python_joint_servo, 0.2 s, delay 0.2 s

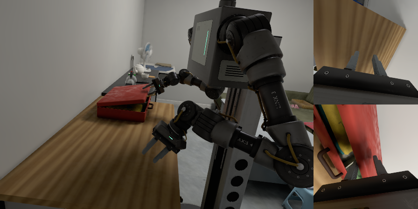R joints -33 12 54 122 -51 -21 -49, 312 -529 145, 84 -12 -53, 52 -7 85, 43. L joints -22 37 -19 142 -21 -74 145, 322 251 119, 57 -9 -82, 81 -12 57, 40. Torso joints 864. Base. Camera 398 898 520, -11 -94 -31, -99 9 10
right.servo_j([-0.582, 0.210, 0.937, 2.131, -0.895, -0.375, -0.860])
right.gripper.move(0.043)
left.servo_j([-0.377, 0.641, -0.340, 2.476, -0.374, -1.291, 2.523])
left.gripper.move(0.040)
torso.move(0.864)
base.move(0.000, 0.000, 0.000)

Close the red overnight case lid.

right.servo_j([-0.577, 0.181, 0.929, 2.095, -0.872, -0.350, -0.923])
left.servo_j([-0.377, 0.643, -0.340, 2.475, -0.373, -1.290, 2.524])
